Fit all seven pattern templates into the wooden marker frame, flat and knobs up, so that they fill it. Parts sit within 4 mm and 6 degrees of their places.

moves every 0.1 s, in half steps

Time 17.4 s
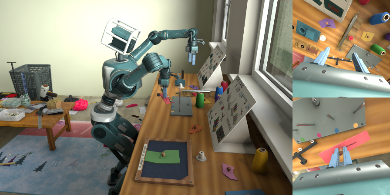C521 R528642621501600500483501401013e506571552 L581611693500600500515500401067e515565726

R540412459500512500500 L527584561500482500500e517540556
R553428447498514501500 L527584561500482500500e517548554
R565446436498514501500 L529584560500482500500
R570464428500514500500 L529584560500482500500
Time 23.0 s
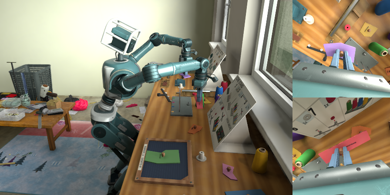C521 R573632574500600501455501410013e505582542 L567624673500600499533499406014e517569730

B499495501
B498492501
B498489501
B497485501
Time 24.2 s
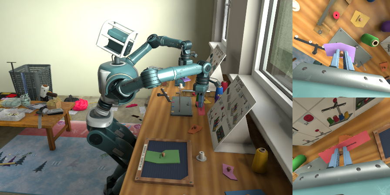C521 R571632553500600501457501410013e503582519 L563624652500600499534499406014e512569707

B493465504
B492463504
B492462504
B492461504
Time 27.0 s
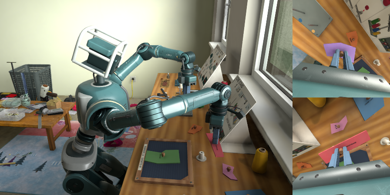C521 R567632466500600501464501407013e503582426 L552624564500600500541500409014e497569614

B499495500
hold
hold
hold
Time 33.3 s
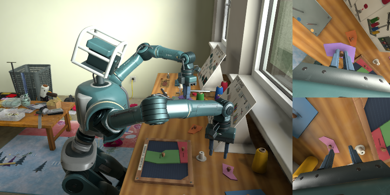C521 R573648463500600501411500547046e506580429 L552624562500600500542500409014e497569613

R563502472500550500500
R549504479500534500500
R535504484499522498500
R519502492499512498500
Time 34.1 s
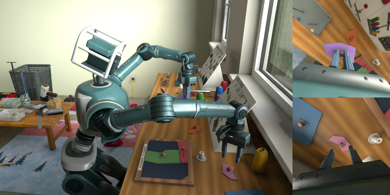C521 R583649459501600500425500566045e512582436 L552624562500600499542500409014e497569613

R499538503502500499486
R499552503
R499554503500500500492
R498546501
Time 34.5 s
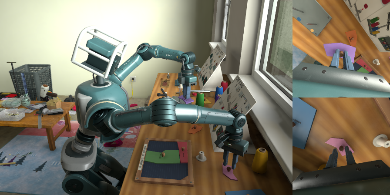C521 R583660460501600501425500567024e513585435 L552624562500600499542500409014e497569613

R500536500e507518495
R500518500
hold
hold
R500498500500500500476
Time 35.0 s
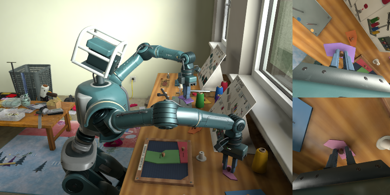C521 R583663460501600501425500566024e514587435 L552624562500600499542500409014e497569613

hold
hold
hold
hold
hold
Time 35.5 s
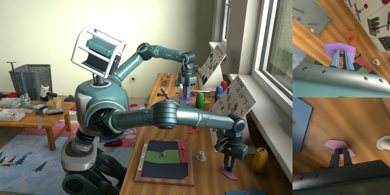C521 R583663460501600501425500566013e514587435 L552624562500600499542500409014e497569613

R500482500
R497460499500496500500
R478442496500476500500
R453438491500454500500
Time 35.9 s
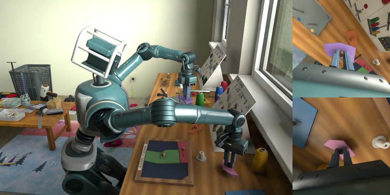C521 R581656459501600501421500561013e512584433 L552624562500600499542500409014e497569613

R426452487500432500500
R408472485500420500500
R402488484500414500500e429520428
R405494485499414503500e432534432
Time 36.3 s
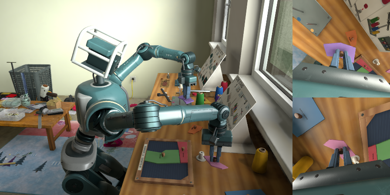C521 R564649456502600501401502512013e497583420 L552624562500600499541499409014e497569613

R408500485499414503500
R409502487498414501500
R403506486498414501500
R405508485498418501500
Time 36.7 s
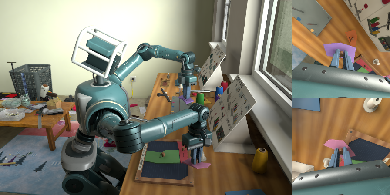C521 R544649454502600500412502452013e483594408 L552624562500600499542499409014e497569613

R413514486499430503500
R427518489499444503500
R448522492499462503500
R468522495499476503500
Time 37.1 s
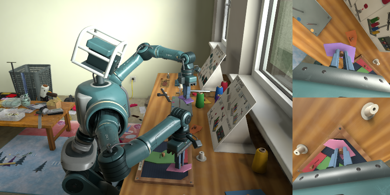C521 R530651451501600501438501422013e473612402 L552624562500600499542499409014e497569613

R484514498
R494506499500496500500
hold
hold
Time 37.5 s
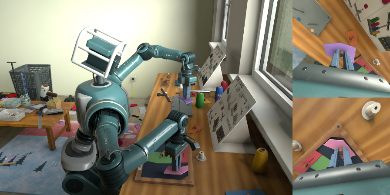C521 R527654451501600501444501417013e472616401 L552624562500600499542500409014e497569613

R500510500
R498520501
R498526501
R498524501
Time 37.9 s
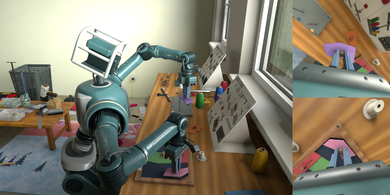C521 R527657451501600500444501417013e472617401 L552624562500600499542500409014e497569613

R498518501
R500514500
R502510499
R502508496
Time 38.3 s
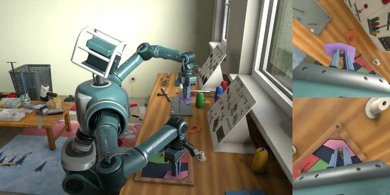C521 R527661451501600500444501417013e471619401 L552624562500600499542500409014e497569613

hold
R500504500
R500504500500498500500
hold
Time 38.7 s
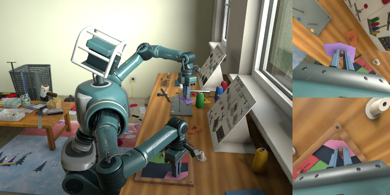C521 R527661451501600500444501417013e471619401 L552624562500600499542499409014e497569613

hold
R500504500500500500512
hold
hold
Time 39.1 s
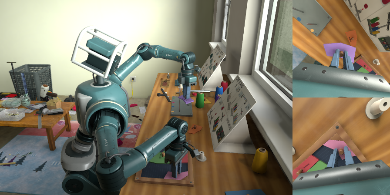C521 R527661451501600500444500417024e471619401 L552624562500600499542500409014e497569613

hold
hold
hold
R500478500500500500521
R505458497
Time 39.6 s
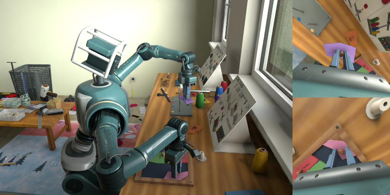C521 R527660451501600500444501417027e471618401 L552624562500600500542500409014e497569613

R529446485500504500500
R556448472500508500500
R579462460500512500500e531428513
R594478453500514500500
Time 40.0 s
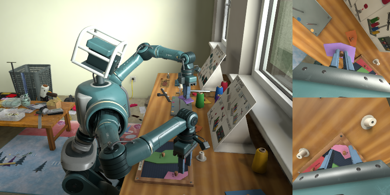C521 R535650447501600500441501419046e476607403 L552624562500600500542500409014e497569613

R603492449500516500500
R605496448500516500500
R602498447499516498500
R604500446499518498500
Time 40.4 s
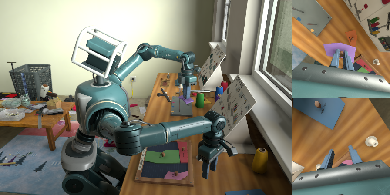C521 R556648436500600501433500426046e487592410 L552624562500600500542500409014e497569613

R602502447499516498500
R599502450499514498500
R589502454499512498500
R577502460499510498500
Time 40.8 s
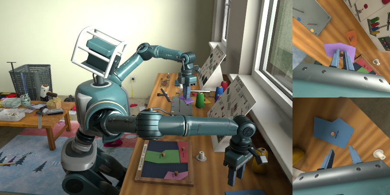C521 R579648425500600501424501435046e503589422 L552624562500600500542500409014e497569613

R557504471499508498500
R540506480
R521504488
hold
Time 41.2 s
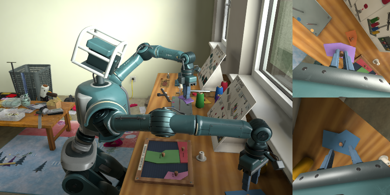C521 R588649421501600501422501437046e513592430 L552624562500600500542500409014e497569613

hold
hold
R500518500500500500492
R502538499500502500486
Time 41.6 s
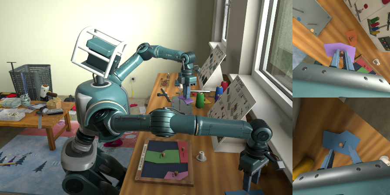C521 R588650420501600500422501437041e513592430 L552624562500600499542499409014e497569613

R502554499
R500556500500500500492
R500546500
R500534500
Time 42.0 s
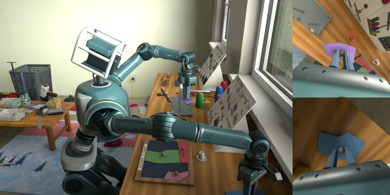C521 R588661420501600500422501438025e513596429 L552624562500600499542500409014e497569613

R501518502
hold
hold
R500498500500500500475
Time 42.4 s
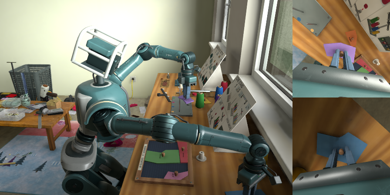C521 R588663421501600500422501438025e514597429 L552624562500600499542500409014e497569613

hold
hold
hold
hold
hold
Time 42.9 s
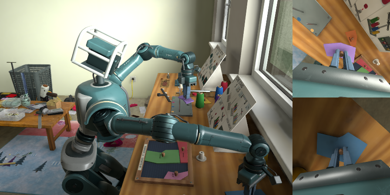C521 R588663420501600500422501438013e514597429 L552624562500600499542500409014e497569613

R500480500
R498458501
R489434512500502500500
R476424526
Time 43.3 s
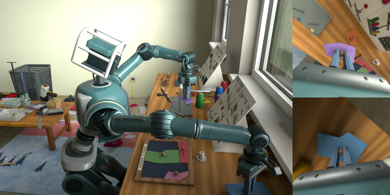C521 R587653422501600500421501438013e512593429 L552624562500600499542500409014e497569613

R458430545500504500500
R443448565501504502500
R434466577501506502500e445474465
R431476581
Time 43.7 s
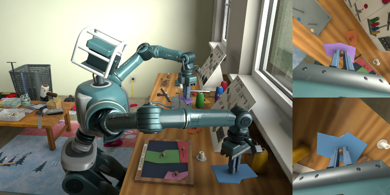C521 R575643436501600500419501441013e502584423 L552624562500600499542500409014e497569613

R430484582501506502500
R429490585501506502500
R429494585501506502500
R428498583501506502500
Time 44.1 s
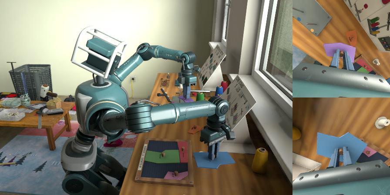C521 R560641453501600500417501444013e494581419 L552624562500600499542500409014e497569613

R428500583501506502500
R429500585503506501500
R429500585503506501500
R429500585501506502500e498482511
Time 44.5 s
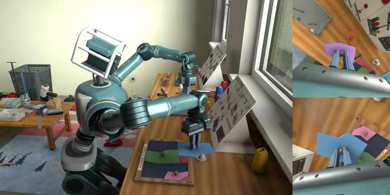C521 R545641470501600500415501448013e490578419 L552624562500600500542500409014e497569613

R431502583500506500500
R429504585501506502500
R430508582501506502500
R430512582501506502500
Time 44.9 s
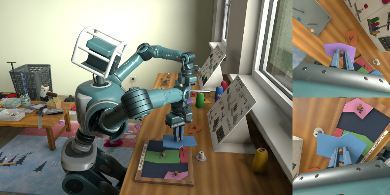C521 R533642485501600500413500451013e491572424 L552624562500600500542500409014e497569613

R431518581503506501500
R435524578503504501500e530476547
R446534566501504502500e546498539
R458540553e552518530
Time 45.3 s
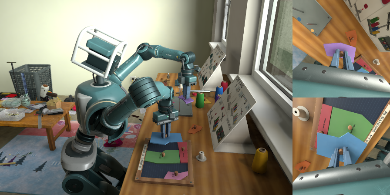C521 R518648502500600500411500455013e497566434 L552624562500600500541500409014e497569613

R474538532e546528517
R486532519502502499500e536530507
R496520508
hold
